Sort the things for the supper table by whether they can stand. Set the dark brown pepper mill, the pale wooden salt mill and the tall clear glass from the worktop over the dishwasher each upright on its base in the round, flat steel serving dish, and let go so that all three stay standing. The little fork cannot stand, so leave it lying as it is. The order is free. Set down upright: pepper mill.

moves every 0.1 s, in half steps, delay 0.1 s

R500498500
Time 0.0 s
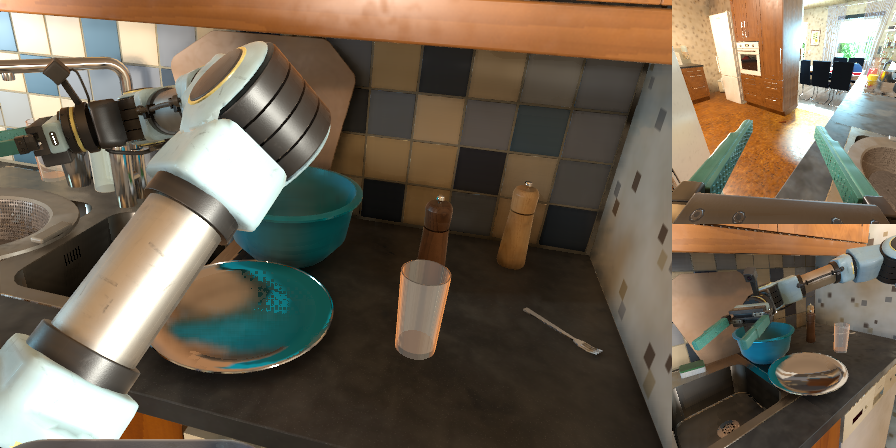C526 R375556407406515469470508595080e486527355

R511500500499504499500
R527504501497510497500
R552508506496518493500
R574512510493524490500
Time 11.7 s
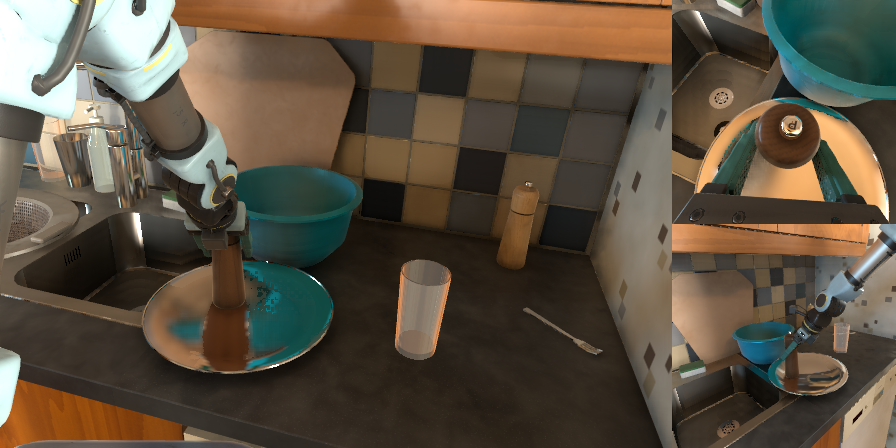C526 R460604432497578562600500505059e457495325

hold
hold
R500492492
R500476480
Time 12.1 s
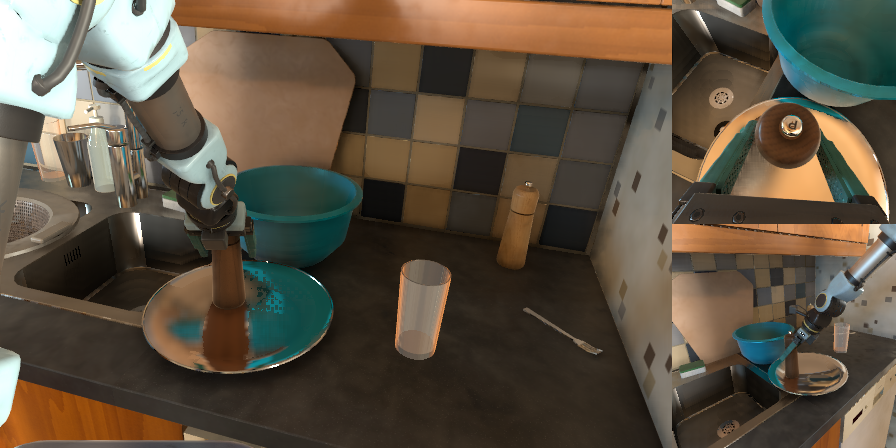C526 R460604432497578562600500505068e457495325

R501456465
R505436449
R519428435500502500500
R536432423500504500500
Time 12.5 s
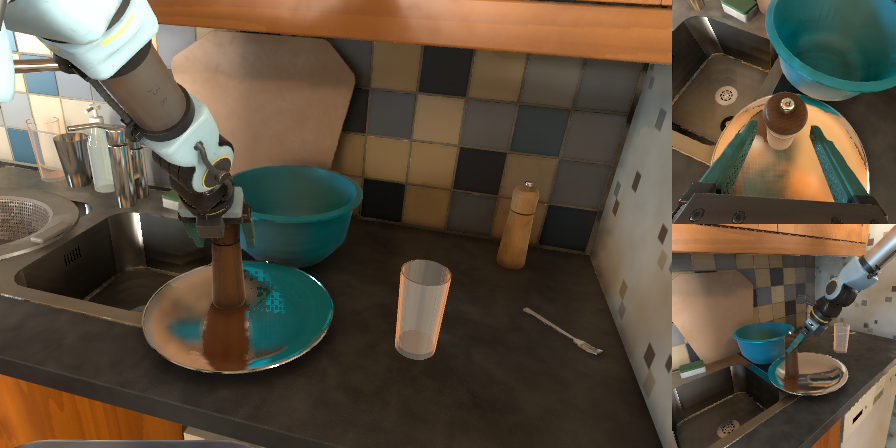C526 R461593423498578563600499504068e453491314

R553448423501508501512
R570464425501516501500
R585476429503522500500
R594486435501522499500
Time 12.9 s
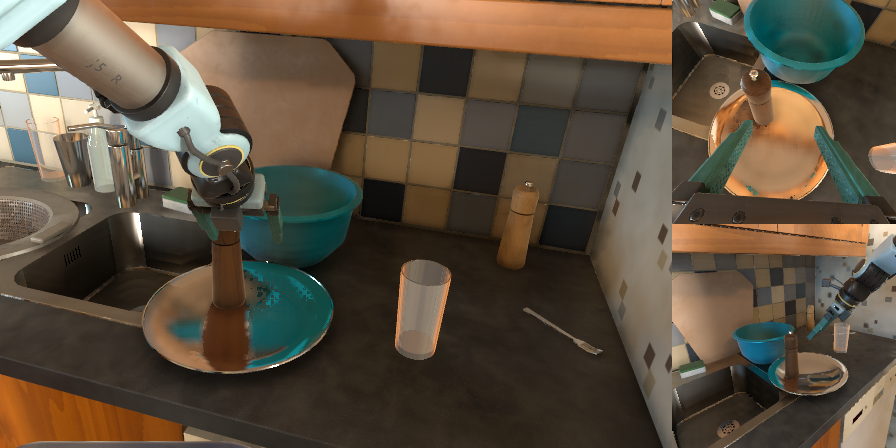C526 R474583407503577564600500495080e440488299

R599492440501522499500
R602496449503524500500
R607498456503524500500
R610500462501524499500
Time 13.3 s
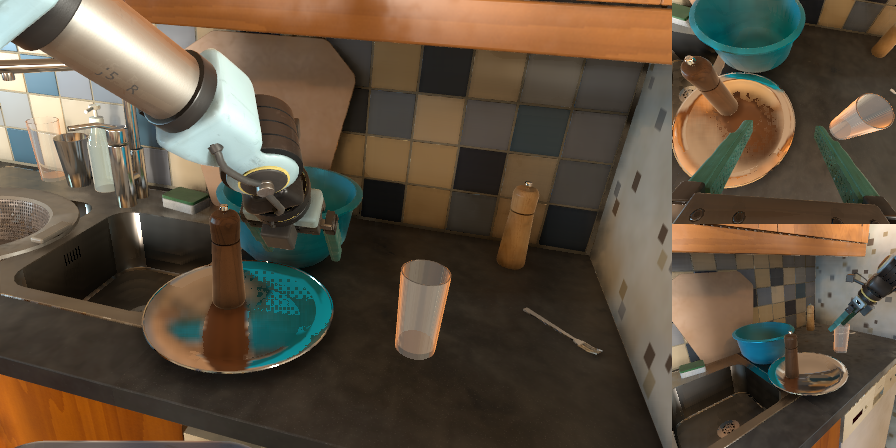C526 R496581396514576564598500478080e437488295

R610502467503522497500
R607504473504522499500
R599510481503520500500
R580516492501518499500
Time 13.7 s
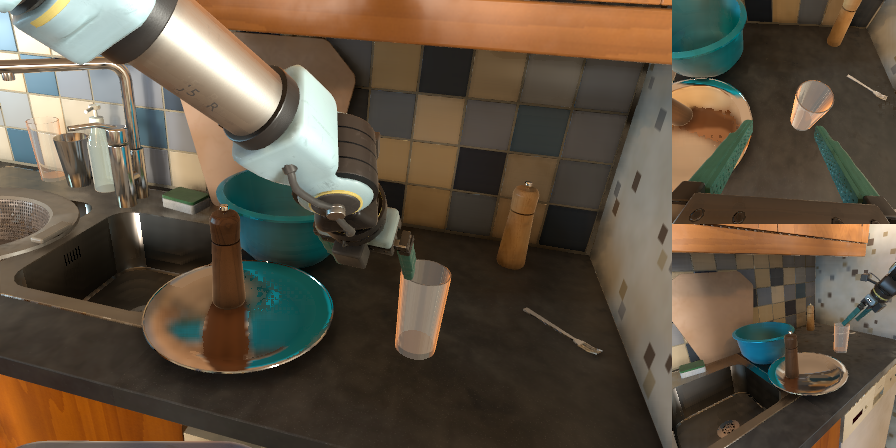C526 R520582389525574562593500463080e446488298

R555520501501514499500
R531520508501510499500
R513514510501506499500
R503506506
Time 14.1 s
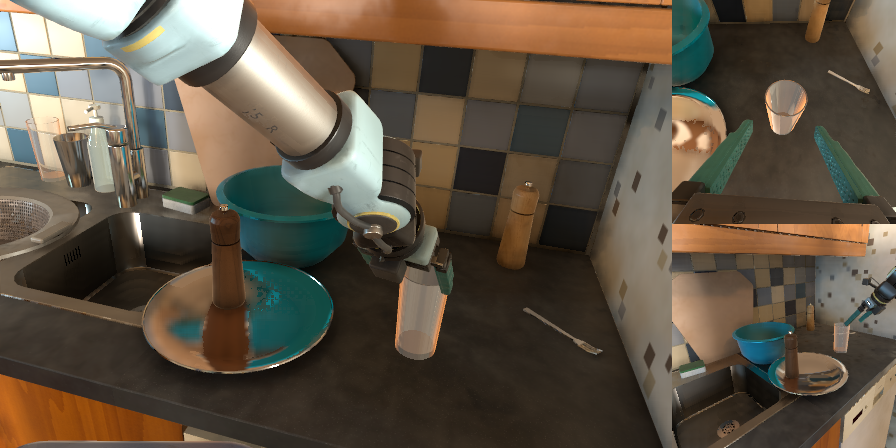C526 R530587390531573561589500455080e456490301

hold
hold
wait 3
R499500501
hold
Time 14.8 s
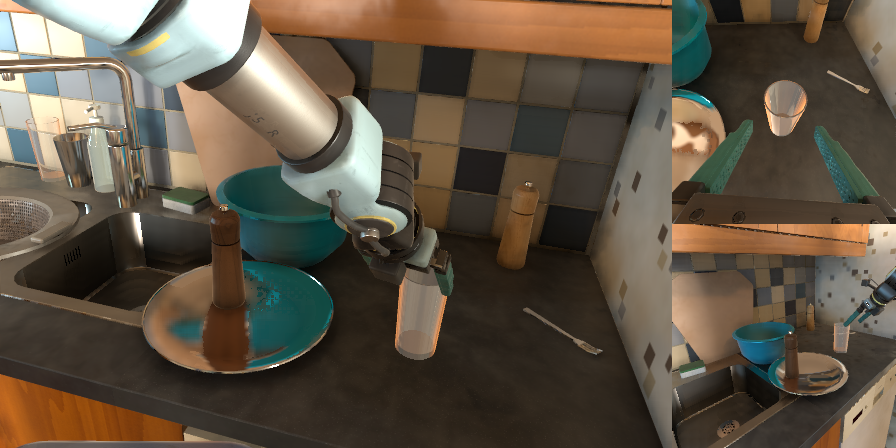C526 R531587391531573561589500454080e456490302

hold
R500498500
hold
R503506506
R509518514
R515534528
